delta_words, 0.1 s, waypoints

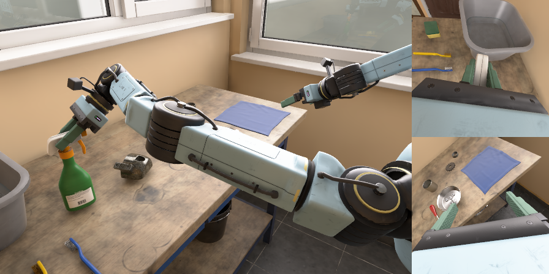R 309 383 898, -38 61 70, 90 8 42, 110. L -361 365 613, -67 57 -47, -57 1 82, 24. Camera 580, 0 50 87, 100 1 0

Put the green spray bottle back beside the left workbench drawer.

R right 0 tipaway 0 close 1 L right 2 up 2 away 1 tipaway 0 close 24
